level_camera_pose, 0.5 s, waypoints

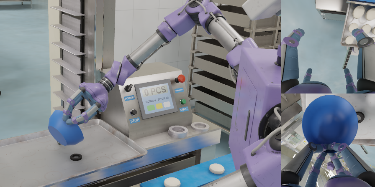R -238 597 1351, -65 55 -52, 63 1 -78, 3, tips 0 -11 177, 10 -1 177, -1 11 178, -12 -1 177. L -372 754 713, 0 100 0, 9 0 100, 195, tips 0 110 179, 110 0 179, 0 -110 179, -110 0 179. Camera 766, 2 33 94, 100 -5 0
R440649588435555448563501422003t500500500i500500500m500500500r500500500 L407688428500600500509500600195t500500500i500500500m500500500r500500500

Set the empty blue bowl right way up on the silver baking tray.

R449655600453585474580528447000t500522484i468504475m511473480r522487485
